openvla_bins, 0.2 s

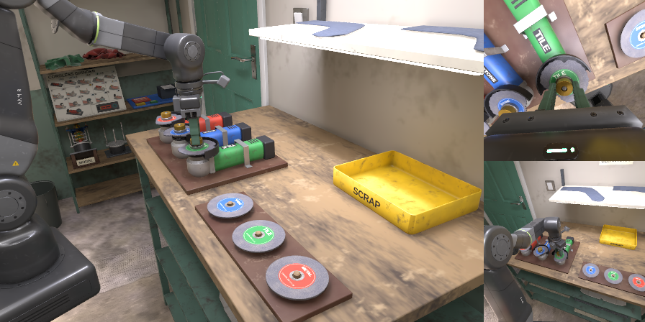R -120 -62 999, 7 91 42, 6 41 -91, 30. Base. Camera 474, -7 -91 -42

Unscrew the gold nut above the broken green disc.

128 128 128 124 74 103 2 128 128 128
